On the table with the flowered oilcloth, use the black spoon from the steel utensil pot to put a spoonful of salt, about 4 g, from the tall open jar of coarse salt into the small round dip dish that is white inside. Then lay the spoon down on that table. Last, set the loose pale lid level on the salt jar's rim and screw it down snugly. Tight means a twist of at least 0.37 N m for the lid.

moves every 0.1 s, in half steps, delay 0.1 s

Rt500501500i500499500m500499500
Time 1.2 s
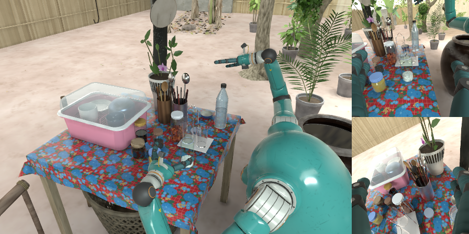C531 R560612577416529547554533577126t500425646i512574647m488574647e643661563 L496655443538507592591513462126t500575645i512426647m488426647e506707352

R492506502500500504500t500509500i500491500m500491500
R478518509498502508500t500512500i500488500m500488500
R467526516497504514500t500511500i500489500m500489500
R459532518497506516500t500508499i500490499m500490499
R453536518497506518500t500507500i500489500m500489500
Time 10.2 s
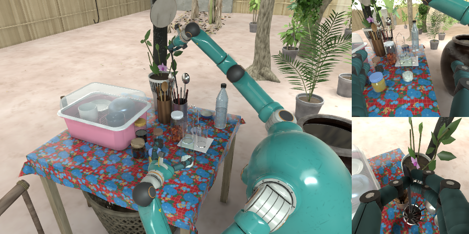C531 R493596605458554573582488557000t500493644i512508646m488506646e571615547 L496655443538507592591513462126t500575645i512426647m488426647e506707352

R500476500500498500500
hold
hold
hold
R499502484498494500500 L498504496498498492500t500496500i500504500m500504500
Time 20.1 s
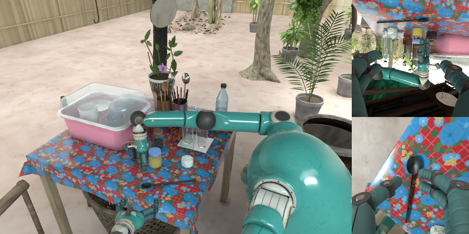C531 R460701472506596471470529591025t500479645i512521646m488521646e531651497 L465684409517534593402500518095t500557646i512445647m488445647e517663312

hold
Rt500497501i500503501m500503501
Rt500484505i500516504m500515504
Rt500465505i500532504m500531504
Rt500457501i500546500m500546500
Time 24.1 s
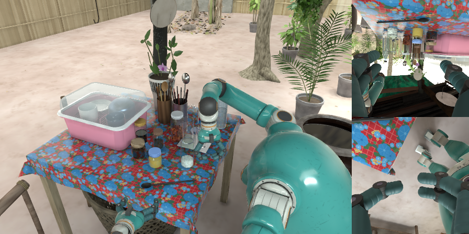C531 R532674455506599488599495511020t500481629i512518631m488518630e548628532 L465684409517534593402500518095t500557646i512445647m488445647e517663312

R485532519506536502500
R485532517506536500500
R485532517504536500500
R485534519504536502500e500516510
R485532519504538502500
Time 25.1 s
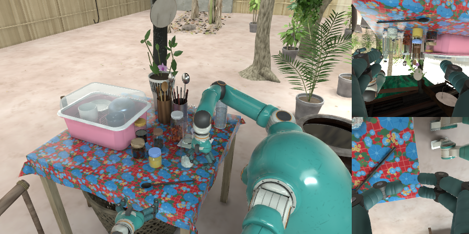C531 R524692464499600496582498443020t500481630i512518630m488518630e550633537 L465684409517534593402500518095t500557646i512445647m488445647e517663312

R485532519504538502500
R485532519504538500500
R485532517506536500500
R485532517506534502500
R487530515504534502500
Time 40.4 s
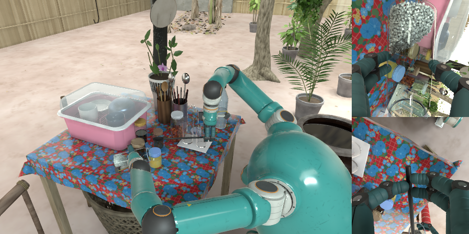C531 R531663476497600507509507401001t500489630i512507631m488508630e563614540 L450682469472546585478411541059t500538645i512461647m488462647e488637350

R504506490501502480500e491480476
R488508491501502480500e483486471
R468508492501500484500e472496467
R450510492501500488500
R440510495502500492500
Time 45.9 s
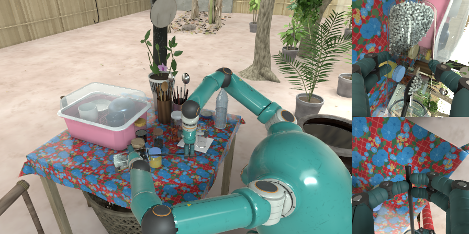C531 R512680471496600507506507400001t500489630i512507631m488508630e554613530 L450682469473546585478411540059t500538645i512461647m488462646e488637350

R588486506500500502500e547472530
R587484510500498502500
R570480531498490502500
R549476558498482502500
R530476579498474502500
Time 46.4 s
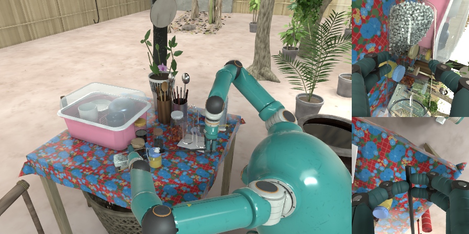C531 R535675476492600506511507401001t500489630i512507631m488508630e572608543 L450682468473546585478411540059t500538645i512461647m488462646e488637350

R518476587498470502500
R514474589500468502500
R514474589500466502500
R514474589500468502500e592524540
R514474591498468502500e591522530
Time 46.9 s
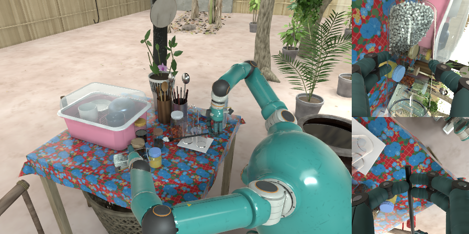C531 R539669498489599502536506407001t500489630i512507631m488508630e591615556 L450682469473546585478411540059t500538645i512461647m488462646e488637350

R514474589498468504500
R514476589500468504500
R518480589500468502500 L506500502502500496500
R524482587500472502500 L510500504502500492500
R532488587502476502500 L514500505501500488500
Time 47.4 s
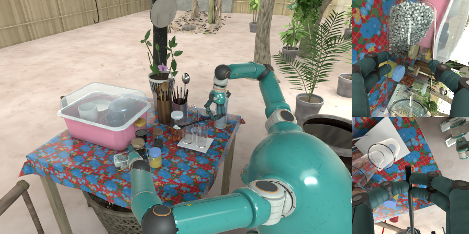C531 R543663522487599497562506422001t500489630i512507631m488508630e614622562 L451682469473546585476411540059t500538645i512462647m488462646e488637350

R538494584502480502500 L518498505501500486500
R546502580502484500500 L520500505501500484500
R554508576502488500500 L522502507501500484500
R557512571504492498500 L524502507501500482500
R561516567 L524502507501500480500
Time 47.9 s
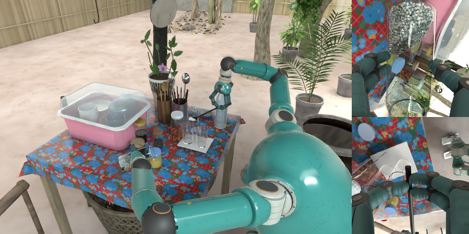C531 R554662545486599495574507433001t500489630i512507631m488508630e632627561 L456683470479548585464415539059t500538645i512462647m488462646e488637351

R561518567502498498500e559522483 L522502507501500480500
R561518567504496498500e553522483 L524500509501500482500
R561516565504496498500e549518482 L524500509503500482500
R563516567504498498500e545516480 L524502507503500480500
R563518567504498498500 L522506505501500480500
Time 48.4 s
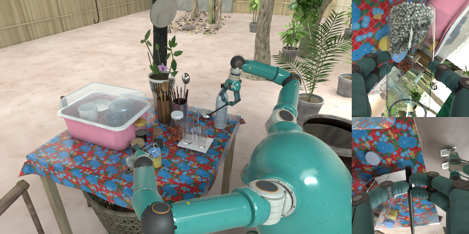C531 R573667565489599498577507437001t500489630i512507631m488508630e651633555 L463684473489549586447424537059t500538645i512462647m488462646e487638352

R561518567504496498500 L522500507501502482500
R561518567 L524500507501500482500
R561518565502498498500 L524502507501500480500
R563516565504496498500e521510487 L524502509503500480500
R563518567504496498500e516510491 L522504509503500480500
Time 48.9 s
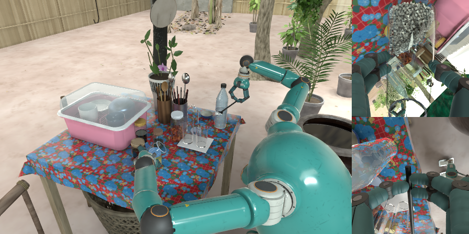C531 R588671582490600500578508438001t500489630i512507631m488508630e658635550 L469684475498550587435433537059t500538645i512462647m488462647e486641353

R561518567504496498500e510504494 L525502511501500482500
R561518567504498498500e508500494 L527502511501500482500
R561516565504498498500e504502498 L529506513501500480500
R561512567504500498500e500500500 L529506515503500480500
R561506569502504498500e492500506 L531506519503502480500
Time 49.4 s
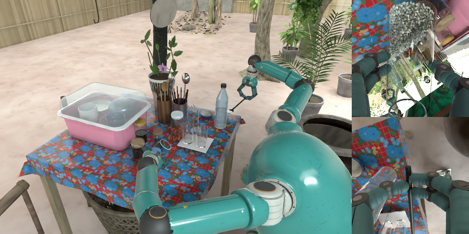C531 R606676602492600502581508441001t500489630i512507631m488508630e661637549 L477686478508548588423447535059t500538645i512462647m488462647e485644355

R561502569502508498500 L533506520501500480500
R559492567502512500500 L533506522501500482500
R561484567502518498500 L535508524503500482500
R557476567500522500500 L535508524503500480500
R553472566500526500500 L535510526501500480500
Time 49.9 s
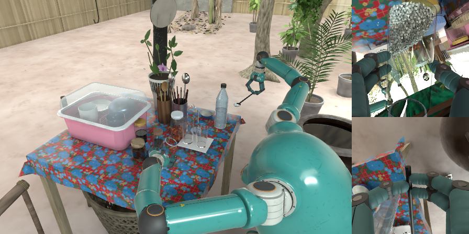C531 R622675620494600504575507434001t500489630i512507631m488508630e656635552 L485688483515544588415460535059t500538645i512462647m488462647e484647359

R541476558500526500500 L531510527501500482500
R530484549500524500500 L529508525501500486500
R520492543500524500500 L529508523501500486500
R504506536500526500500 L531508527501500486500
R489516531502528498500 L533512528501500484500
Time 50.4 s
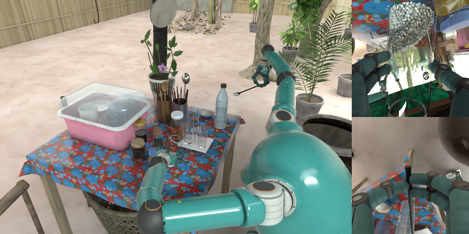C531 R632670635494600504558507419001t500489630i512507631m488508630e638631560 L494690490522540589410474534059t500538645i512462647m488462647e482650366

R479524521502524498500 L531508527501500486500
R468530509500518498500 L527508521501500488500
R462534502500516500500 L525504521501500488500
R454542500500516500500 L527508523501500486500
R444552497500518500500 L533510528503500484500
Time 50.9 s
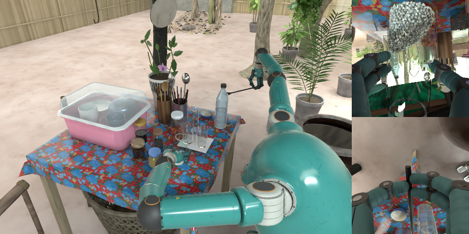C531 R625678639496600505540507409001t500489630i512507631m488508630e631632563 L502693497527536589407486534059t500538645i512462647m488462647e481654373

R434560495500520500500 L536514532503500484500
R434560493500522500500 L533516528501500484500
R434558493500520500500 L527520523501500488500
R440554495500518500500 L515528513502500494500
R448546496500516500500 L506530506500500498500
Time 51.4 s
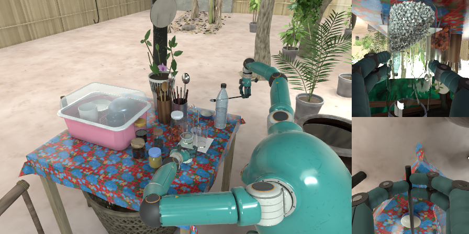C531 R608694638498600506523506403001t500489630i512507631m488508630e631633563 L511697505532530590406499534059t500538645i512462647m488462647e481662381

R456538496500514500500 L502528500500500498500
R470526497500508500500 L500520498
R488512499 L500510498
hold
hold
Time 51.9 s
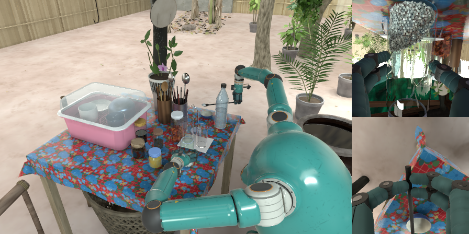C531 R599703637499600506513506401001t500489630i512507630m488508630e627635564 L512704506532529590406500534059t500538645i512462647m488462647e482668382

hold
R500498500
hold
R500498500
R500498500
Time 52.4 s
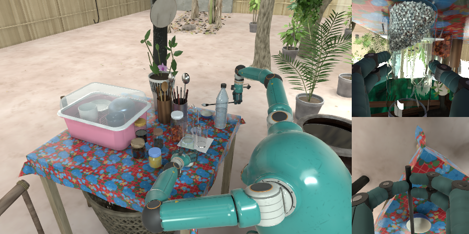C531 R599702637499600506513506401001t500489630i512507630m488508630e627635564 L512704506532529590406500534059t500538645i512462647m488462647e482668382

hold
R500498500
hold
R500500502
R502512510500496500500
R505524518500490500500
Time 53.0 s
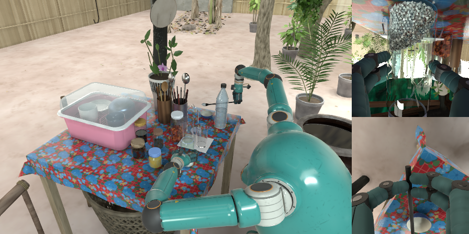C531 R599703638499600506514506401001t500489630i512507631m488508630e625636565 L512704506532529590406500534059t500538645i512462647m488462647e482668382

R507536528500484500500 L500500500
R507540532502480502500
R505528530512482503500 L500500500
R501512524522486505500
R497500518526490509500
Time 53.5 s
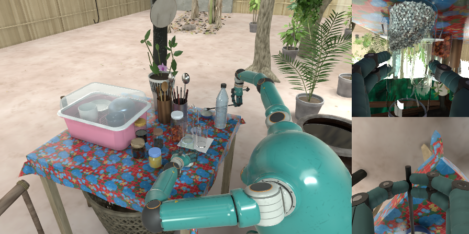C531 R600711645496599511528511405001t500489630i512507631m488508630e619642567 L512704506532529590406500534059t500538645i512462647m488462647e482668382

R493498516529492511500
R493500516529492511500 L500502500
R495500516530490509500
R495498514530490509500
R495498514529490511500
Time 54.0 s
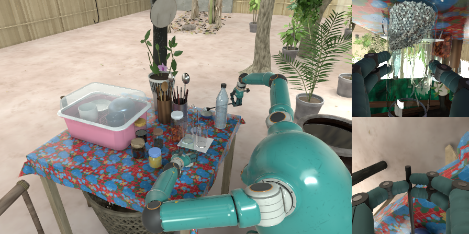C531 R598711650486592536534539414001t500489630i512507630m488508630e632635563 L512704506532529590406500534059t500538645i512462647m488462647e482669381

R495498516529490511500
R495498516528492509500 L500500500
R493500516528492509500
R495500516529490511500 L500500500
R495500516529490511500
